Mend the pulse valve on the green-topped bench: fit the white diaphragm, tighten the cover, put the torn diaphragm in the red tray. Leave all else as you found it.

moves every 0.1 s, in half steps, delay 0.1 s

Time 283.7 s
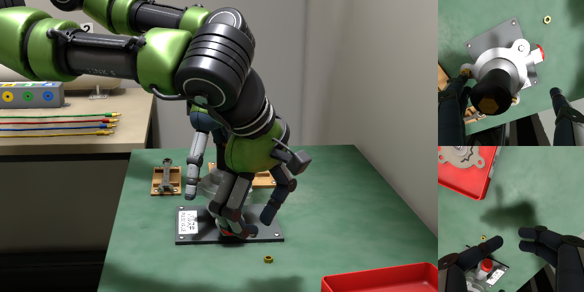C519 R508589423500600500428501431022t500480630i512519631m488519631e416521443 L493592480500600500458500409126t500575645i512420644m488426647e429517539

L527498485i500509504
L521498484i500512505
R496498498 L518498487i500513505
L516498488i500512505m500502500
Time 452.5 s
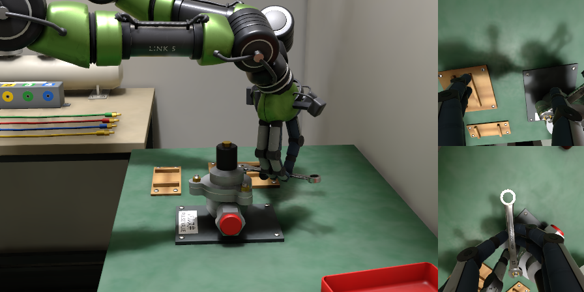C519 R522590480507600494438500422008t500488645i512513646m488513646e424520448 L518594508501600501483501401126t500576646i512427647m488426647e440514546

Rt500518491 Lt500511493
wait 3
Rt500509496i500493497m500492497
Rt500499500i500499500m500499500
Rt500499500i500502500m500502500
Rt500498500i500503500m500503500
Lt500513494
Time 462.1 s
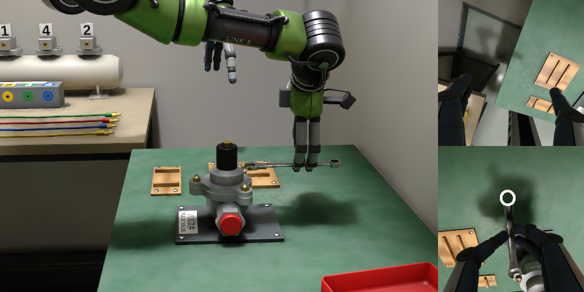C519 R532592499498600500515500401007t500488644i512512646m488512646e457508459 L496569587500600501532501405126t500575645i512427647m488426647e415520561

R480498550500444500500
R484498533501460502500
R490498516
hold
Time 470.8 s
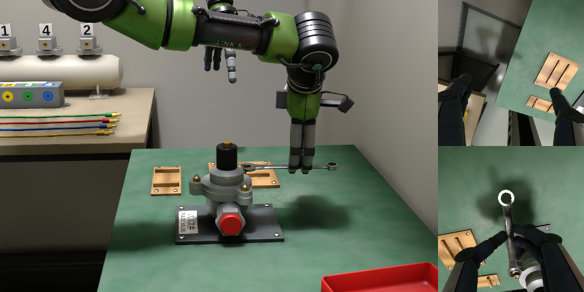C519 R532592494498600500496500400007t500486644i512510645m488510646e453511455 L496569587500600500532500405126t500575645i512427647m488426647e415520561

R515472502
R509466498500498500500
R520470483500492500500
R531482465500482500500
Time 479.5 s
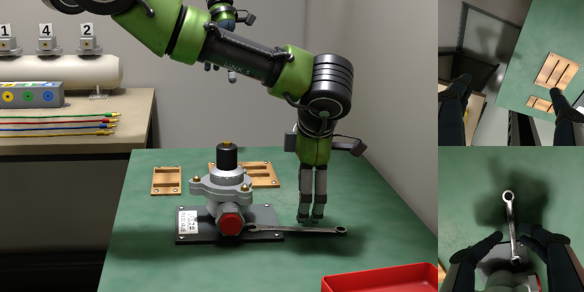C519 R532605474496600500501500400026t500478645i512521646m488521646e458509449 L496568587500600500532500405126t500575645i512427647m488426647e415520561

R499510498499498498500t500501500i500499500m500499500
R497522497500498497500t500502500
R495530497500496497500t500507498i500495499m500495499
R496528495t500502500i500499500m500499500
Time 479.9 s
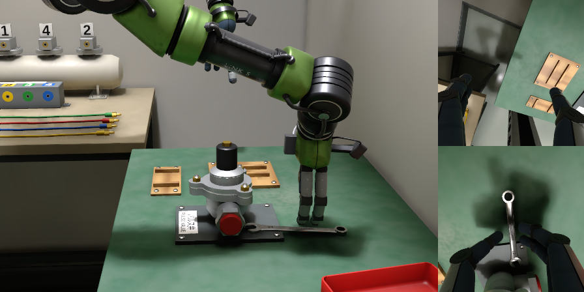C519 R532607474497600500502500400024t500479645i512520646m488520646e460508449 L496569587500600500532500405126t500575645i512427647m488426647e415520561

R496522498500498497500t500507498i500495499m500495499
R497516500t500498501i500501501m500501501
R497512500
R497510500m500502501
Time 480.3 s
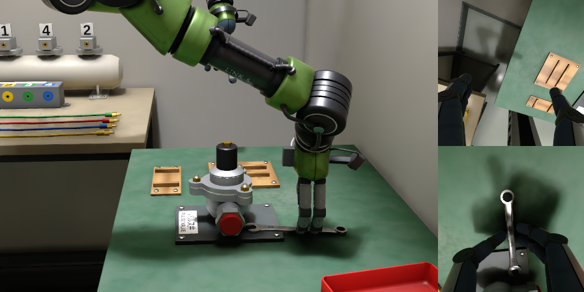C519 R532611473498600500503500400017t500483644i512517646m488518646e463506449 L496569587500600500532500405126t500575645i512427647m488426647e415520561

hold
hold
Rt500499500i500501500
hold
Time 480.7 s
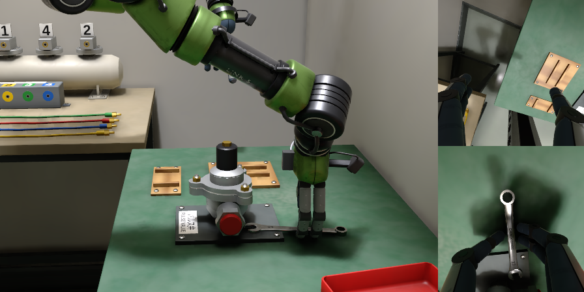C519 R532612473498600500503500400021t500481645i512518646m488519647e464505449 L496569587500600500532500405126t500575645i512427647m488426647e415520561

hold
Rt500504500i500496500m500495500
R496500498
Rm500495500
R496500498t500504500i500496500m500495500
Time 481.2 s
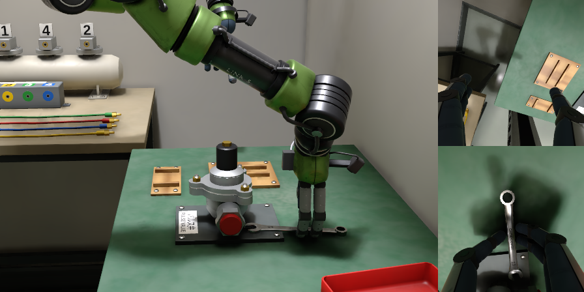C519 R532612473498600500503500400014t500484645i512515646m488515647e464505449 L496569587500600500532500405126t500575645i512427647m488426647e415520561

Rt500504500i500496500m500495500
Rt500504500i500496500
Rt500501500i500499500m500498500
Rt500505498i500497499m500496498
Rt500509496i500494497m500493497
Rt500510495i500493497m500492496
Rt500510496i500492497m500491497
hold
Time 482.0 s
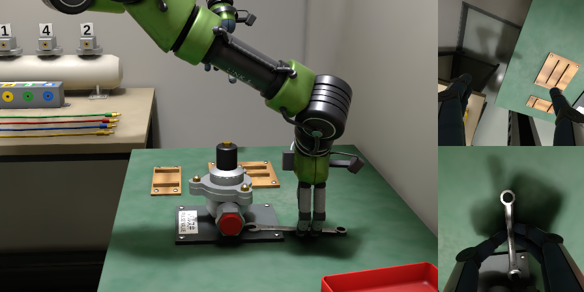C519 R532612473498600500503500400008t500487645i512512646m488512647e464505449 L496569587500600500532500405126t500575645i512427647m488426647e415520561

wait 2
R496496501t500512495i500491497m500490496
R497492500m500489496
R500488500i500490497
R507484499t500512495i500490496
R516482500
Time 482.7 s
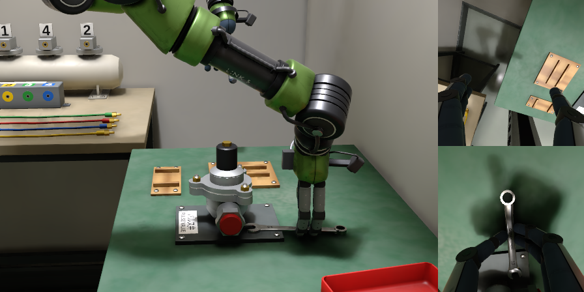C519 R532612473498600500503500400007t500488644i512511646m488511647e463506449 L496569587500600500532500405126t500575645i512427647m488426647e415520561

R521480500
R527478500
R524478500
R516484500
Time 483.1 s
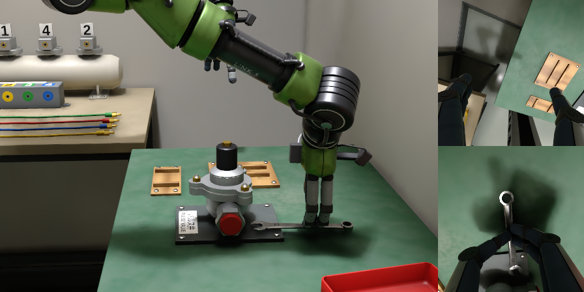C519 R536609474498600500503500400000t500492643i512508645m488507645e467503449 L496569587500600500532500405126t500575645i512427647m488426647e415520561

R506490500
hold
hold
hold
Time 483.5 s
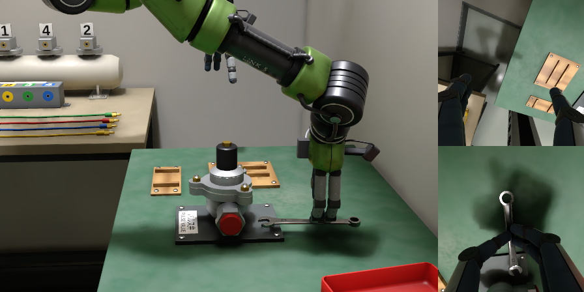C519 R538607474498600500503500400000t500492643i512508645m488507645e468502450 L496569587500600500532500405126t500575645i512427647m488426647e415520561

hold
R496498498
R492500497500502500500
R486502496500504500500
R483502496500506500500
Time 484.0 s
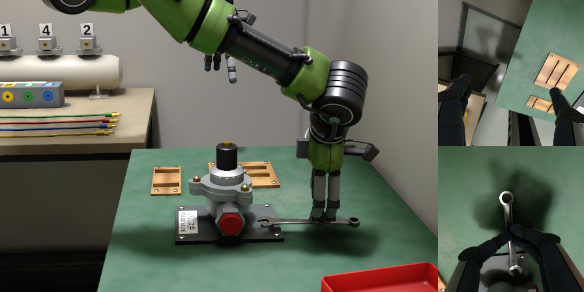C519 R537608474498600500502500400000t500492643i512508645m488507645e467503449 L496569587500600500532500405126t500575645i512427647m488426647e415520561

R482502494500506500500
R483502496500506500500
R483502496500506500500
R486504496500506500500
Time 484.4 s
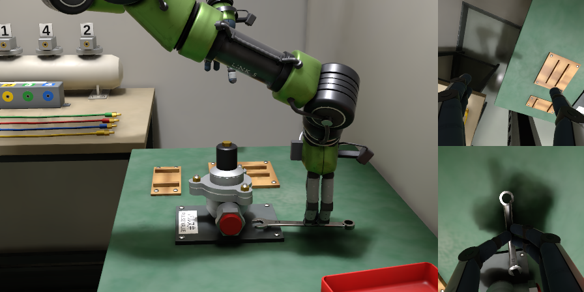C519 R535608473498600500498500400000t500492643i512508645m488507645e462506449 L496569587500600500532500405126t500575645i512427647m488426647e415520561

R486506496
R489506496500504500500
R493506498
R496506498
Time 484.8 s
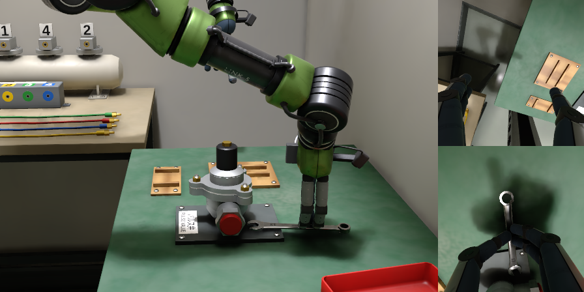C519 R533610472498600500496500400000t500492643i512508645m488507645e460508449 L496569587500600500532500405126t500575645i512427647m488426647e415520561

R497506500
hold
hold
hold
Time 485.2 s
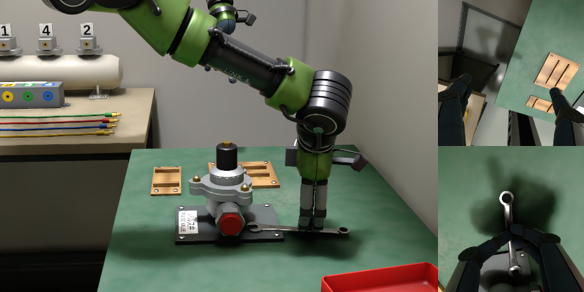C519 R533611472498600500496500400000t500492643i512508645m488507645e461507449 L496569587500600500532500405126t500575645i512427647m488426647e415520561

hold
Rt500505498i500497499m500496498
Rt500496501i500504501m500504500
Rt500489503i500511502m500511501
Rt500487503i500512502m500513502
hold
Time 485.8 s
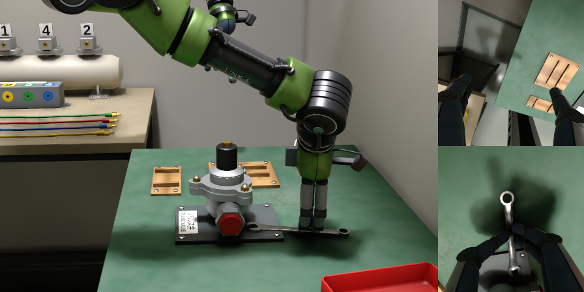C519 R533611472498600500496500400014t500484645i512515646m488515646e461507449 L496569587500600500532500405126t500575645i512427647m488426647e415520561

Rm500505501
Ri500502500
Rt500499500i500502500m500501500
R497494500t500492500i500509500m500508500
R497488500t500492500
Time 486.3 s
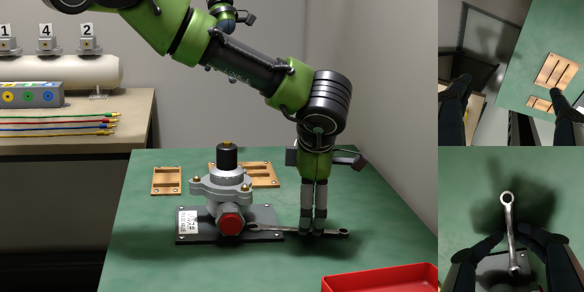C519 R533611472498600500496500400026t500478646i512521647m488521647e461507449 L496569587500600500532500405126t500575645i512427647m488426647e415520561

R497476500t500493500
R499466498
R496456498i500501500
R499450498
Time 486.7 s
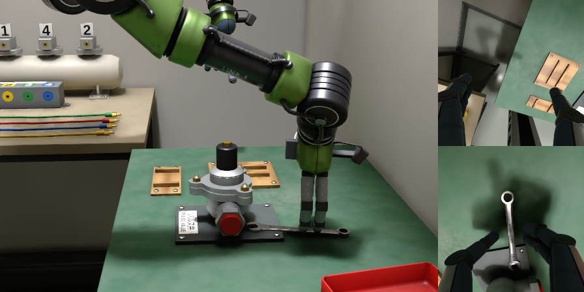C519 R533606472498600500496500400040t500471646i512528647m488527647e457510448 L496569587500600500532500405126t500575645i512427647m488426647e415520561

R496460498
R499476498
hold
hold
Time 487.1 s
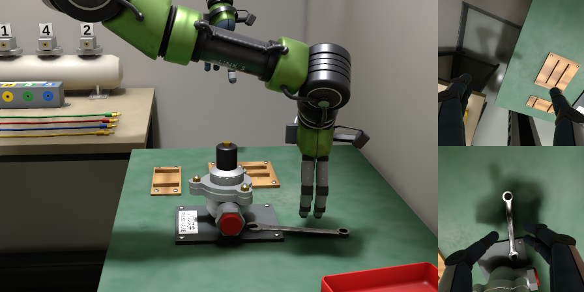C519 R533601472498600500496500400040t500471646i512528647m488528647e454511448 L496569587500600500532500405126t500575645i512427647m488426647e415520561

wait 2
Rt500499500i500501500m500501500
Rt500491502i500509502m500509502
Rt500478504i500525504m500525504
R497498500t500463502i500534502m500534502
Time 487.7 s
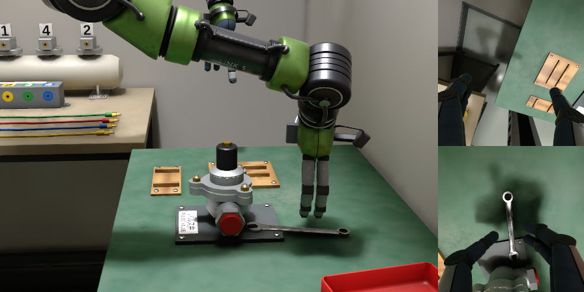C519 R533601472498600500496500400048t500467647i512532648m488532648e454511448 L496569587500600500532500405126t500575645i512427647m488426647e415520561

Rt500463498i500533498m500534498
Ri500525496m500526496
Rt500487496
hold
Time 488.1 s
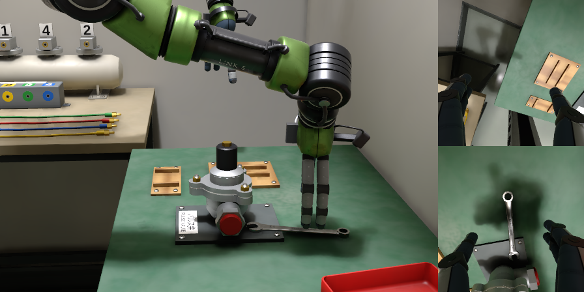C519 R533601472498600500496500400124t500428647i512569648m488570648e454511448 L496569587500600500532500405126t500575645i512427647m488426647e415520561

Ri500503499
Rt500506500i500495499m500495499
R497500500t500513500i500489499m500488499
R494504500i500489499
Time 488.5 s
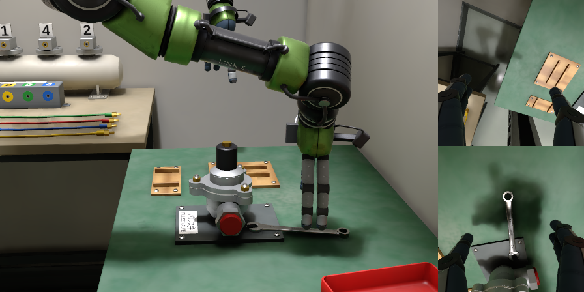C519 R533601472498600500496500400120t500431646i512568647m488568647e454511448 L496569587500600500532500405126t500575645i512427647m488426647e415520561

R494504500499500498500t500511500i500489500m500489500
R492506499t500512500i500488500m500488500
R492504499t500512500i500487500m500488500
R492506499499500498500t500511500i500488500m500488500
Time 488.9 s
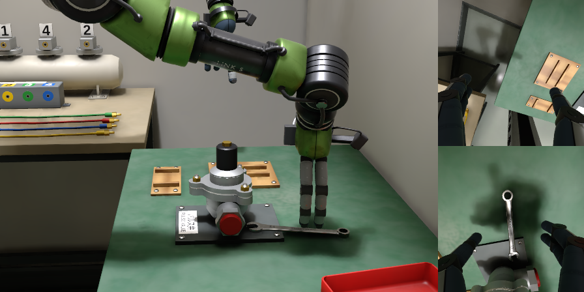C519 R532602472498600499496499400090t500446646i512553646m488553647e453512448 L496569587500600500532500405126t500575645i512427647m488426647e415520561

R493506501t500511497i500488496m500488497
R493506501t500512492i500487491m500488492
R492506499499498498500t500513487i500487486m500487487
R492506499t500512487i500488488m500488487
